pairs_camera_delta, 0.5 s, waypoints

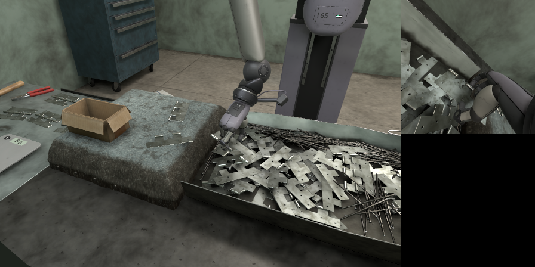R 87 32 705, 0 83 55, -68 41 -61, 26, tips 13 14 92, 13 67 91, 5 38 53, -8 36 47. Camera 518, 0 -84 -55

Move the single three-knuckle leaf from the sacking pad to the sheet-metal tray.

position x=+25 y=+73 z=+24 rotation rx=+0.1 ry=-7.9 rz=-5.4 grip=-15 thumb thumb_x=+0 thumb_y=+8 thumb_z=-2 index index_x=+1 index_y=-8 index_z=-1 middle middle_x=+0 middle_y=+0 middle_z=+0 ring ring_x=+0 ring_y=+0 ring_z=+0
